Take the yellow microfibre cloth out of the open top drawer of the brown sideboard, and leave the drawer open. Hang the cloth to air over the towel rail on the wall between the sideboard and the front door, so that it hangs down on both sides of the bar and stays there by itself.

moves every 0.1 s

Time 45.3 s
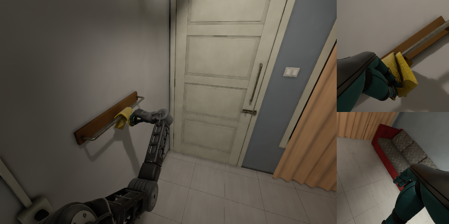C529 R594613189500600500596500526096t515488623i521606624m504606625r487607622e538636137 L449623444445579528570562464000t510457624i522448626m502445629r488453622e473634339 E574529

hold
hold
hold
hold
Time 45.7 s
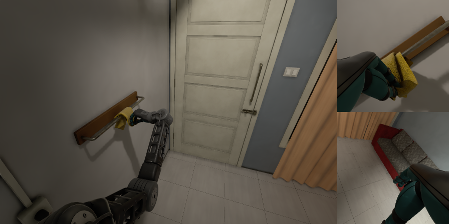C529 R594613189500600500596500526096t515488623i521606624m504606625r487607622e538636137 L449623444445579528570562464000t510457624i522448626m502445629r488453622e473634339 E574529

Lt509466481i497521489m503517490r499498500
Lt507485492i498507496m503505494r499489501
Lt505511500i499485501m499489499r499480501
Lt504522501i499486499m498487498r500479500
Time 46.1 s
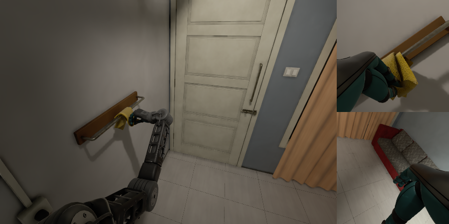C529 R594613189500600500596500526096t515488623i521606624m504606625r487607622e538636137 L449623444445579528570562464001t510458622i522444626m505440628r487443623e473634339 E574529

Lt506525501i499480499m498486497r501487499
Lt502515501i500488500m499492498r501492499
Lt500504500i500495500
hold
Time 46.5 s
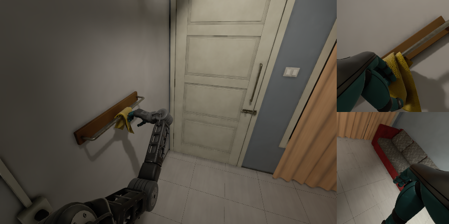C529 R594613189500600500596500526096t515488623i521606624m504606625r487607622e538636137 L449623444445579528570562464039t516480624i521426625m504427625r488428622e473634339 E574529

L501499500
L503497499
L505493498
L509489496
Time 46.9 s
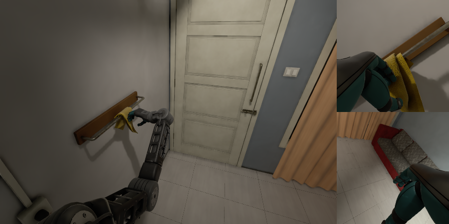C529 R594613189500600500596500526096t515488623i521606624m504606625r487607622e538636137 L450621444445579528570562464037t515479624i521427625m504427625r488427622e474633339 E574529

L512484495
L516479494
L518475493
L520474491501501500500
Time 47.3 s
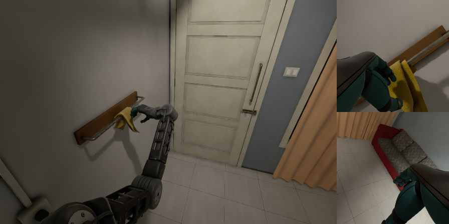C529 R594613189500600500596500526096t515488623i521606624m504606625r487607622e538636137 L456613441445579528570562464037t515479624i521427625m504427625r488427622e477631340 E574529

L522474488501502501500
L525474484501502502500
L528473480502503503500
L530474475503505504500
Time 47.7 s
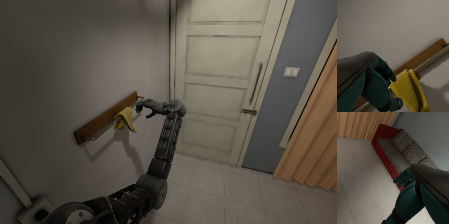C528 R594613189500600500596500526096t515488623i521606624m504606625r487607622e538636137 L466602435444577531567564463037t515479624i521427625m504427625r488427622e482630338 E574529

L531474472503506505500
L531474470503507506500
L530476472504506506500
L527480475503506505500
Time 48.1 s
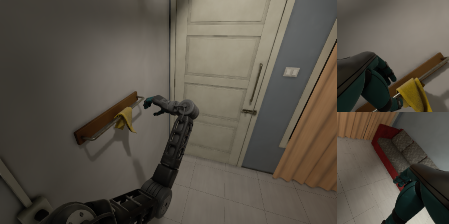C529 R594613189500600500596500526096t515488623i521606624m504606625r487607622e538636137 L479591424442570541558571460037t515479624i521427625m504427625r488427622e485633334 E574529

L520484480502504504500
L514489487501503502500e501501498
L507494493501501501500
L502497498
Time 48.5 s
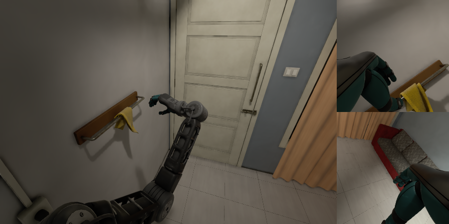C529 R594613189500600500596500526096t515488623i521606624m504606625r487607622e538636137 L485586418441567545554574460037t515479624i521427625m504427625r488427622e486633332 E574529

hold
hold
L500500500
hold
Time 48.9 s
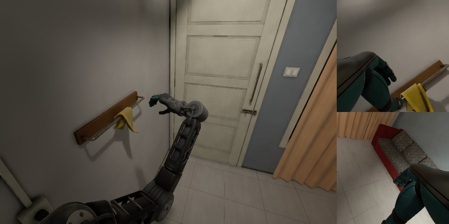C529 R594613189500600500596500526096t515488623i521606624m504606625r487607622e538636137 L485586418441567545554574460037t515479624i521427625m504427625r488427622e486633332 E574529

hold
hold
hold
hold
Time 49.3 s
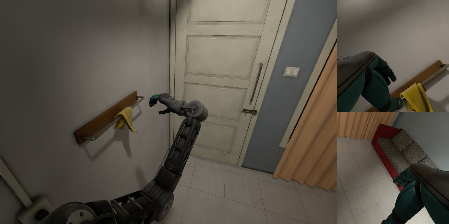C529 R594613189500600500596500526096t515488623i521606624m504606625r487607622e538636137 L485586418441567545554574460037t515479624i521427625m504427625r488427622e486633332 E574529

hold
hold
hold
hold
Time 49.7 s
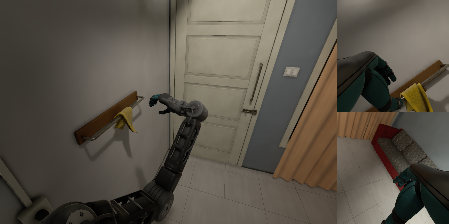C529 R594613189500600500596500526096t515488623i521606624m504606625r487607622e538636137 L485586418441567545554574460037t515479624i521427625m504427625r488427622e486633332 E574529

hold
hold
hold
hold
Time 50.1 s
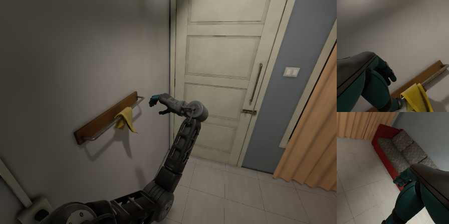C529 R594613189500600500596500526096t515488623i521606624m504606625r487607622e538636137 L485586418441567545554574460037t515479624i521427625m504427625r488427622e486633332 E574529

done
